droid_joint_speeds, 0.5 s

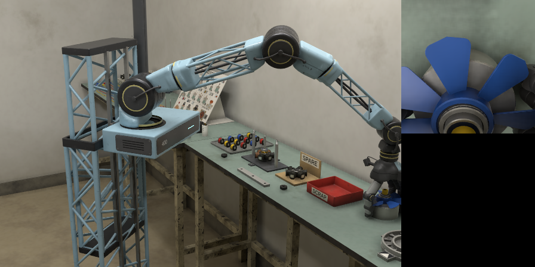R joints -11 65 10 68 -12 48 -28, 867 240 25, 1 1 -100, 62 78 1, 117, tips 0 -68 176, 30 49 178, 0 73 178, -30 50 178. Torso joints 562. Base. Camera 969 -1486 793, -40 87 -30, 91 42 -1

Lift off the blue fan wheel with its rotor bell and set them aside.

[0.00, 0.00, 0.00, 0.00, 0.00, 0.00, 0.00, 0.00, 0.000, -0.042, -0.003, 0.000, 0.049, 0.001, 0.000, 0.029, 0.000, 0.000, 0.046, 0.001, 0.000, 0.000, 0.000, 0.000]
